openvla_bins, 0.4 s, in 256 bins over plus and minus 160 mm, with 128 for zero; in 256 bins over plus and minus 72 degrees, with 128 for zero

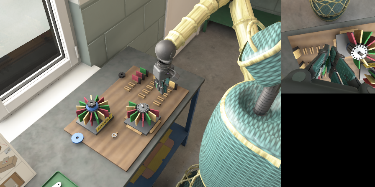R 103 -25 1221, 0 68 73, -87 36 -34, 6. Camera 1046, 0 -69 -73

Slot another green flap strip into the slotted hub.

122 154 104 129 72 68 0
